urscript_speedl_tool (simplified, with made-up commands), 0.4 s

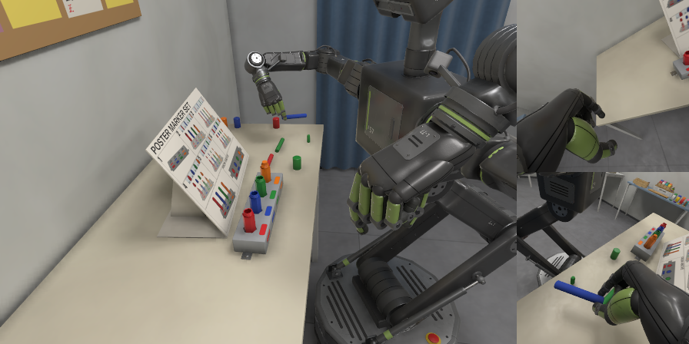R 52 499 1179, 33 94 5, 15 0 -99, 3, tips 15 35 125, 16 61 126, 6 44 66, -10 41 58, -21 41 53. L 138 297 330, 0 100 1, 99 0 12, 26, tips 16 -18 124, 15 -76 125, 6 -44 74, -10 -40 66, -22 -39 60. Base. Camera 599, -4 53 85, 100 8 0

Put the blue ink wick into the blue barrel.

right: speedl(in_tool([-0.034, 0.193, -0.113, -0.03, -0.47, 0.11]), a=5)
right: rq_move(254)
right: set_thumb([0.002, 0.005, -0.003])
right: set_index([0.001, -0.008, -0.003])
right: set_middle([0.000, 0.000, -0.002])
right: set_ring([-0.001, 0.000, -0.002])
right: set_little([-0.002, 0.000, -0.003])
left: speedl(in_tool([-0.001, -0.002, 0.001, 0.00, 0.00, 0.00]), a=5)
left: rq_move(185)
left: set_thumb([0.000, 0.000, 0.000])
left: set_index([0.000, 0.000, 0.000])
left: set_middle([0.000, 0.000, 0.000])
left: set_ring([0.000, 0.000, 0.000])
left: set_little([0.000, 0.000, 0.000])
set_base([0.000, 0.000, 0.000])
